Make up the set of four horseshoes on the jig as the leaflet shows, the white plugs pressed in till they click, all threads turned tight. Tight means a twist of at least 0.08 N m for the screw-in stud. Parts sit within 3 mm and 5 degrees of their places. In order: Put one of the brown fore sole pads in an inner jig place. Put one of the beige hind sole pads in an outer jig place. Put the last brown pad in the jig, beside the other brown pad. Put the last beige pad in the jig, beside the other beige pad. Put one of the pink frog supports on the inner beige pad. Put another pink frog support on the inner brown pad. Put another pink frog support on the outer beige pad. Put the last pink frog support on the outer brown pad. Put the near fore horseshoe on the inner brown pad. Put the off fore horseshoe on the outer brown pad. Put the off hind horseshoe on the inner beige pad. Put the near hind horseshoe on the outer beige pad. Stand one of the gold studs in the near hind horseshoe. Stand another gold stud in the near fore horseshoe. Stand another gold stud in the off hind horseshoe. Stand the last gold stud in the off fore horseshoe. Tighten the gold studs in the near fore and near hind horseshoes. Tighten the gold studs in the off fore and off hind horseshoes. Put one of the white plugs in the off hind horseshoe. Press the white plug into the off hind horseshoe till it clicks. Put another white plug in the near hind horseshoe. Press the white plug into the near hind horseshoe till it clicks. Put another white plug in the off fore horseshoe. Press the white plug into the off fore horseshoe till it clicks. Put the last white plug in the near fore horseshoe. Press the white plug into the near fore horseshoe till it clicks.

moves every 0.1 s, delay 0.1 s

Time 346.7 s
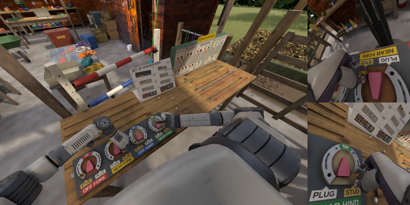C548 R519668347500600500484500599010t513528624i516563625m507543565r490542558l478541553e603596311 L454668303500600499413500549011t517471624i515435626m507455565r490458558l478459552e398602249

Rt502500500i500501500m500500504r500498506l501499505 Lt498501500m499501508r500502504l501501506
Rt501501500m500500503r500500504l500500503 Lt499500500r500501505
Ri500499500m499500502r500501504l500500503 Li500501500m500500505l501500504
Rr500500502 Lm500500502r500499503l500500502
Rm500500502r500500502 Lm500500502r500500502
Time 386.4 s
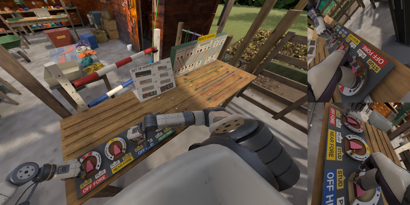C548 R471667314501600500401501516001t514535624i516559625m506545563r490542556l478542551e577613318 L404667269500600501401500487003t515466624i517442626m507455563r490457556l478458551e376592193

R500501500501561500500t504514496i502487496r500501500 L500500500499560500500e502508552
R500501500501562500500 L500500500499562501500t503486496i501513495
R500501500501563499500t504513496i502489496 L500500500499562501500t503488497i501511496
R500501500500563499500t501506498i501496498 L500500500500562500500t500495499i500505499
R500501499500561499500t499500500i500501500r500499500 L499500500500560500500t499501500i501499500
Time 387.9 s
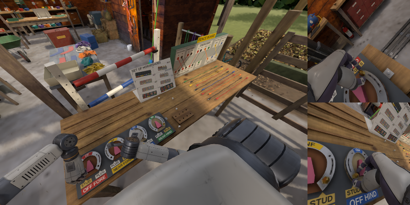C548 R471667314500600500500500600011t514528624i515566625m507543571r490540562l478540556e552638279 L404667269500600500470500595012t515472624i515434625m506456572r490459564l478460557e379595222

Rm500500502r500500502l501500502 L500500499m500500502r500500502l500500502
Rr500500502
Rm500500502r500500502l500500502 Ll501500501
hold
hold
R500500500500477500500l501499501e523494521 L500501500500478500500r500501500e497499490
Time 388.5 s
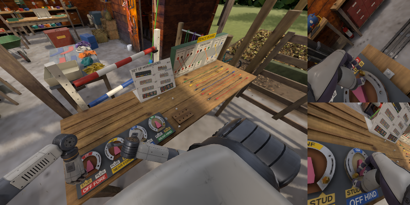C548 R471667314500600500500500600011t514528624i515566625m507543574r490540566l478540559e552638279 L404667269500600500470500595012t515472624i515434625m506456574r490459566l479460559e379595221

R499500500500455500500 L500501500500455500500
R501500501500440500500 L500500500500440500500
R500499500500438500500e550466558 L500499500500438500500
R500499499500437501500 L500499500501438500500
R500499499499438501500 L499500500501439500500
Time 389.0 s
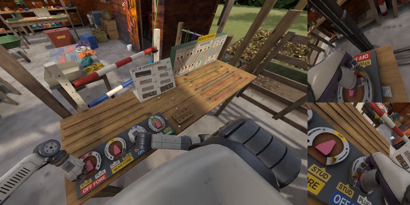C548 R471667314501600501423501564011t514528624i515566625m507543574r490540566l479539560e572626302 L404667269499600500407500538012t515472624i515434625m506456574r490460566l479460559e376595206

R500499500499439501500 L499500499501439500500e497489449
R500499500499441500500 L499500499501441499500
R500499501499444501500 L500499500501444499500
R500499501499446501500e483460546 L500500500501446500500
R500498501499451501500e475462542 L500500500500450500500
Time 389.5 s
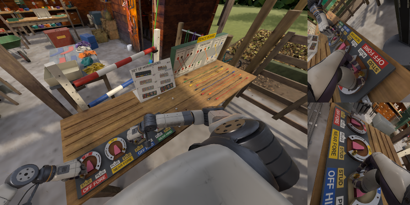C548 R471667314501600501404501473011t514528624i515566625m507543574r490540566l479539560e574605327 L404667269500600499416499446012t515472624i515434625m506456574r490460566l479460559e376589184

R500498502499455500500e471469534 L500500499501455500500
R500499501499458500500 L501500500501459500500e505494477
R499500500499459500500 L501500500501460500500e512506476
R499500499499460500500 L502499500501460500500e521521475
R500499500499460500500 L501499499500459500500
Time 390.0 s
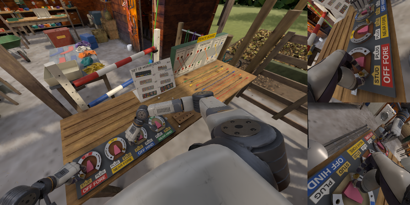C548 R471667314500600501439501421011t514528624i515566625m507543574r490540566l479539560e563597337 L404667269500600500465500406012t515472624i515434625m506456574r490460566l479460559e378587174

R500500500500456500500 L500500500500456500500e532536480
R500500500500448500500 L499500501500448500500
R499500500500442500500 L499500501500442501500
R499500500500439499500e443492502 L498500500500437501500
R499500500501439500500 L498500500500437501500
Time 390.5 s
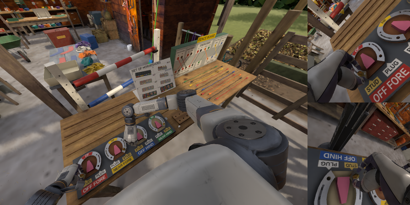C548 R471667314499600500528500404011t514528624i515566625m507543574r490540566l479539560e538596340 L404667269501600500554500416012t515472624i515434625m506456574r490460566l479460559e402612166

R500500501501439500500 L499500500500438501500e568560534
R500500500501438499500t501504500i500497500 L501500500499438500500t500495500i500504500
R500500501501438499500e460487495 L502500501499438500500e560542557
R499500501501449499500t500504500i500497500e468483498 L502500501499448500500t500495500
R500500501500471500500t500504500i500496500 L502500501499470500500t500495500i500504500
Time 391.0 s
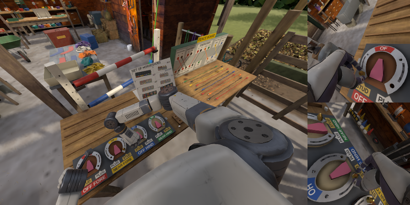C548 R471667314500600500595500470006t515532624i515563625m507543574r490540566l479539560e518590338 L404667268500600501600500499006t515468624i516438625m506456574r490460566l479460559e431635185

R500500500500490500500 Lt500495500i500504500
Rt500501500i500496500 Lt500498500i500504500
Rt500498500i500496500 Lt501496498i501504498r500500499
R500501499500502500500i500498500 L501501501499503500500t501490497i501509497m500500497r500500497l500500498
R500501499500520500500t501506499i501496499l500500499 L501501501499521500500t501485495i502513495
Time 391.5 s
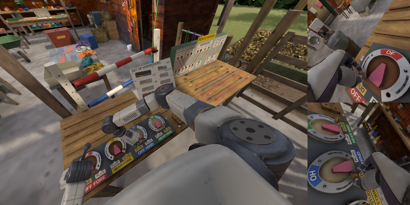C548 R471667314500600500598500478004t515532624i516560626m507543574r490540566l479539560e516589338 L404667269500600501600500509003t515466624i516439625m506456574r490460566l479460559e433636189

R500500500500542500500t501512497i501491497m500500497r500500497l500500498 L500500501500542500500m500500497r500500497l500500497
R500500500500557500500t501516495i502487495l501500497e533510505 L500500500500557500500i502514495m500500497r500500497e446465448
R500500500500561500500m500500497r500500497 L500500500500561500500m500500497r500500497l501499498
R500501500500562500500i502487495m500500497r500500497l501501497 L500500500500562500500m500500497r500500497l501499498
R500501501499562501500t503514496m500500497r500500497e551507504 L501500500501561499500m500500497r500500497l500499498e432437472
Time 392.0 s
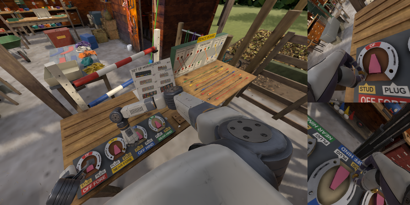C548 R471667314500600501556501417001t514534624i516558625m507543571r490540563l479539557e527593340 L404667269499600499578500437002t515465624i516440625m506456569r490460561l479460555e416625173

R501500501500561501500m500500497l500500498 L502500500501561499500
R501500501500560501500m500500497r500500497l500500498 L501501500500561499500m500500497r500499497l500500498
R501501500500555500500 L500500500500555499500
R501501500499548501500m500500497r500501497l500501498 L500500500500548499500t503487496m500500497l500499498
R501501500500544501500e538498495 L500500500501543499500e470466522
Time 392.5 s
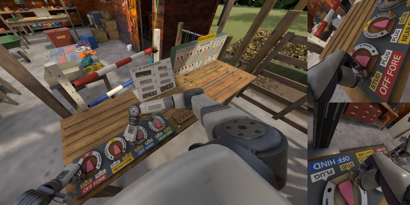C548 R471667314501600501463501407001t514535624i516558625m507544567r490540559l479540553e552595340 L404667269499600499492499400002t514464624i516440625m506456565r490459557l479459552e386596168

R501500500500542501500i502488496m500500497l500501498 L500500500500542499500m500499498r499499499e476474526
R501500500500541501500t504512496i502490496m500501498r499501499l500501499e532502490 L500500500500541499500
R501501499500541501500e532516480 L500500500500542499500
R500501498500545501500e533533465 L501500500500546499500r500498499
R500500498501549500500e531545452 L502500500500550499500
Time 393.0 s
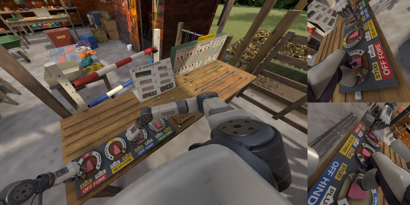C548 R471667314500600500408500460001t514535624i516559625m507545563r490542557l478541552e571601332 L404667269499600500425499434002t516465624i516440625m507455563r490458556l478458551e376587181

R501501499501554500500 L502500500500555499500
R501501499501557500500t503509497i501491497r500501500e512547445 L501500499500557499500
R500500499501559500500 L501500499500559500500
R500500500501561500500 L501500500500560500500e501509551
R500500500501562500500t503510497i501489497m500500501l500500501 L501500500500562500500t500486495i502513496
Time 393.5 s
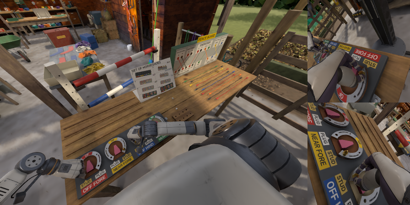C548 R471667314501600499409501541002t514535624i516559625m507545563r490542557l478541552e577618312 L404667269500600501401500512002t516465624i516441625m507455563r490457556l478458551e376593196

R500500499501562500500i501490497 L501500499500562500500t500487495i502512496
R500500499501562499500t502505499i501496499 L501501499499561501500t499494498i501506498
R501501499501562499500t501500500i500501500m500500499l500500499e443526444 L500501500499561501500t498500500i500499500
R501501499501548499500t503498500i500503500m500500499 L500501500499547501500t497502500i500497500
R501501498501525499500t503496500i499504500 L500501501500525500500t496504500i500496500
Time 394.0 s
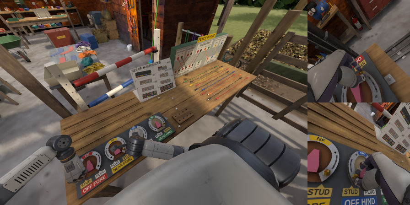C548 R471667314499600499487501599003t512534624i516560625m507545564r490542557l478541552e558636282 L404667269501600500458500591004t520466625i516440625m507455563r490457556l478458551e378595218

Lt497504500
Lt498503500i500499500
Rt501498500i500501500m500500503r500500502l501499503 L502500500t499503500m500500502r500501502l500501501
R499499500i500501500m500499504r500500504 L501500500500499501500t499501500i499500500m500502504r500502504l501502503
R498499500500494500500m500498505r500499504 L500500500500494501500m500501508r500501503l501503504
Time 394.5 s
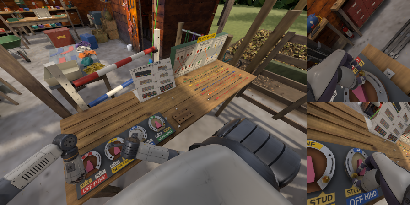C548 R471667314500600500500500600009t515530624i515563625m507544565r490542558l478541553e552638277 L404667269500600500470500595010t516471625i516437625m507455564r490458557l478459552e378595221

R498499500500487500500m499499506r500500504l501499505 L500500501500486500500t499500500i500499500m500500505r500501506l501501505
R498500501500476500500i500501500m499500505r500497504 L500500501501476500500i500499500m500500503l500501504e497498489
R498500500500469500500m499501504r500498504l500499504 L500500500501469500500m500500502l500500503
R499501500500463500500m500500502r500499503l500500502 L500501500500463501500r500500502
R500502499500461500500m500500502e534483537 L500502500500461500500m500500502r500500502l500500502
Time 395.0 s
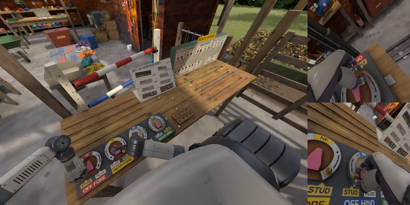C548 R470667314500600500461500592010t515529624i516565625m506543572r490540565l478539559e562635286 L404668269499600500435500576011t515471625i515435625m507456571r490459564l478461558e378595216

R500502500500465500500m500500502 L500502500500464500500m500500502r500500502
R500501501500471500500 L499501500500471500500m500500502
R500500500500480501500 L500501500500480500500m499500502
R501500500500487501500t500503500i500496500 L499501500500487500500t499494500i500504500l501500500
hold
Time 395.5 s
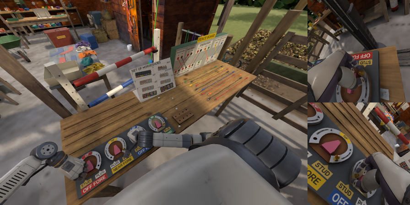C548 R470668314500600501425500567009t515529624i516565625m506543574r490540566l478539559e572628298 L404668269499600499409500540009t515470625i515435625m506457573r490459565l478461560e377595207

Rt500503500i500496500 Li500504500m500500501
Rt500503500i500495500 L500500500t500497500i500504500
Lt500500499i500504500
Rt500501500i501495500 Lt500497499i500501500
Rt500506498i501493497 Lt502484495i502513495m500500498r500500499l500500499
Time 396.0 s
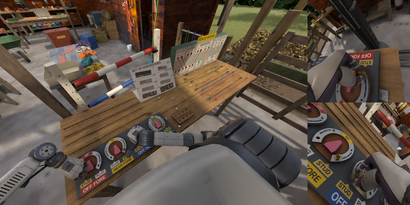C548 R470667314500600501424499565004t515532624i516560626m506543574r490540566l478539559e572627299 L404668269499600499408500539004t515467625i515440626m506457574r490459565l479461560e377595207

Rt502519494i504481492m500500497r500500498l501500498 Lt504472489i505524489m500500497r500500497l500500497
Rt503530487i505471485r500500497 Lt504466484i506530484m500500497l501500497
Rt503531486i505470484m500500497l501500497 Lt504467484m500500497r500500497
Rt503531486i504469484m500500497r500500497 Lm500500497r500500497l501499497
Rm500500497r500500497l501500498 Lm500500497
Rt504530486m500500497l500500498 Lm500500497r500500497
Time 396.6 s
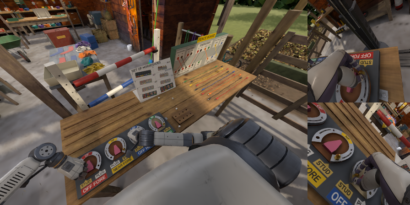C548 R470668314500600501425499566001t515535624i517558625m506543571r490540562l479539556e572627299 L404668269499600499408500539001t515464624i516441625m506456570r490459562l479461556e377595207

R500500500m500500497r500500497l500500498 Li506530485m500500497r500499497l500500498
hold
Rm500500497r500501497l500501498 Lm500500497r500499497l500500498
R500500500500504500500 L501499499501504500500
R500500500500510500500i506470484m500500497r500501498l500501498 L501499499500511500500
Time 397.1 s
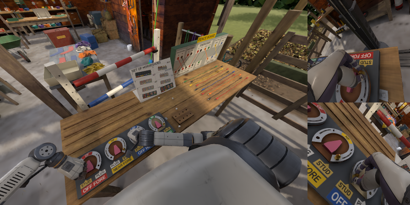C548 R470668314500600501424499566001t515535624i516558625m506543566r490540559l479540554e572627299 L404668269499600499408500539001t515464624i516441625m506456566r490458558l479460553e377595207

R500500500500515500500 L501499499500516500500m500499498r499499499l500499499
R500500500500518500500 L501500500500518500500
R501500500500517499500t506531486m500501499r500501499l500501499 L501500500500516500500
R501500500500514499500e489507489 L501499499500514500500
R500500500500511500500 L501499499500512500500
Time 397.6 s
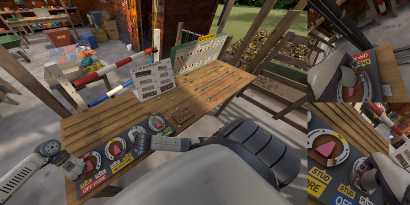C548 R470668314500600500441500581001t512535623i516557625m506544563r490541557l478541552e568632292 L404668269500600500419500559001t518464624i516441625m506455563r490458556l478459551e378596211

R500500500500510500500t510531485r499502499 L500500499500511500500
R501500500500510500500 L500500499500510500500
R501500500500510500500 L500499499500510501500t498468484i506530484m500500499l500499500
R501500500500510500500 L501499499500510501500
R500500500500510500500t513530486 L501499499499511500500
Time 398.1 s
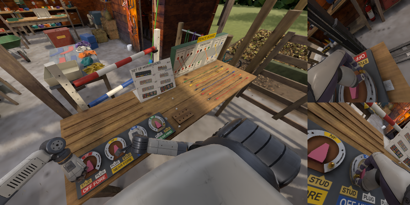C548 R470668314500600500456500590001t510535623i516557625m506545563r490543556l478542551e564634287 L404668269500600501430499572001t520464624i516441625m506455563r490458556l478459551e378596214

R500500500500508499500 L500500499499509500500e499496507
R500500499501506500500t515531486i506471485 L500500499500507500500t496468485
R501500499501504500500 L500499499500505500500
R501500499500504500500 L500499499500504500500
R500500500500504500500t516531485i506472485 L500500499500503500500
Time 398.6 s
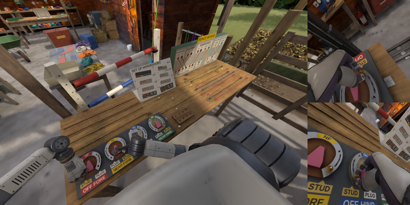C548 R470668314500600501467499594001t509535623i516557625m506545563r490543556l478542551e561636284 L404668269500600500440499580001t520464624i516441625m506455562r490457556l478458551e378595217

R500500500500504500500 L500500499500503501500t495468485i506531484
R500500499500503500500 L501499499500504501500
R501500499500503500500 L501499499500504500500
R501500499500504500500t517532485i506472486 L501500499500504500500t494468484
R501500499500504500500 L500500499500504500500
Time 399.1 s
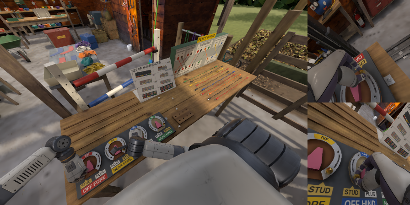C548 R470668314500600500472500596001t509535623i516557625m506545563r490543556l478542551e559636282 L404668269499600500445499583001t520464624i516441625m506455562r490457556l478458551e378595218

R500500499500504500500 L500499499500504500500
R500500500500500500500 L500500500500500500500
Rt518532484
Lt493468485i506532483
hold
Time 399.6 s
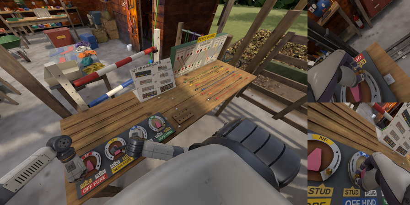C548 R470668314500600500475500597001t511535623i516557625m506545563r490543556l478542551e558636282 L404668269499600500446499584001t519464624i516441625m506455562r490457556l478458551e378595218

hold
Rt515529487i505475488 Lt497472487i505529485
Rt508514496i502488496 Lt496487495i503514495
Rt500499500i500501500 Lt500501500i500499500
Rt500497500i499503500 Lt499502500i499497500
Rt500496500i499504500 Lt499504500i499496500
Rt502495500i499505500m500499503r500499502l500499501 Lt497506500i499495500m500500502r500502502l500501501
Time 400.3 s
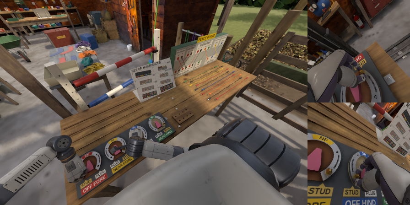C548 R470668314500600500475500597005t511532624i516560625m506545563r490543556l478542551e558636282 L404668269499600501446499584005t520467625i516439625m506455562r490457556l478458551e378595218

Rt503497501i499505500m500499507r500498506l501498505 Lt496506500m500501507r500502506l501502505
Rm500500505r500498504l501499504 Lt497503500i500499500m500501505r500500505l500501503
Ri500501500m500500503r501497504l501498504 Lt498500500m500503505r500500503l501502504
Rt501501500m500500502r501498504l501498503 Li500501500m500500505r500500502l501502503
Lt499499500m500500505r500500502
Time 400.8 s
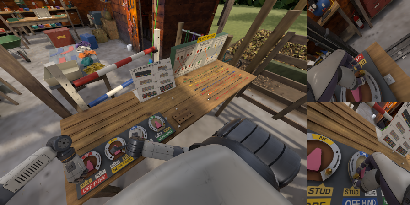C548 R470668314500600500475500597011t514528625i515565625m507543569r490540562l479539556e558636282 L404668269499600501447499585010t516472625i515435625m506458570r490459562l478461556e378595218

Rm500500502r500500502l500500502 Lr500500502l500500502
Rt501500500m500500502r499500502 Lm500500502r500500502
R500494500m500500502l500501501 L500494500m500500502r500500502l500500501
R501486500t501498500i500502500m500500502l500501501 L500486500r500500502l501500501
R504482501500504500500t500498500m500500502r500501501 L499480500500496500500
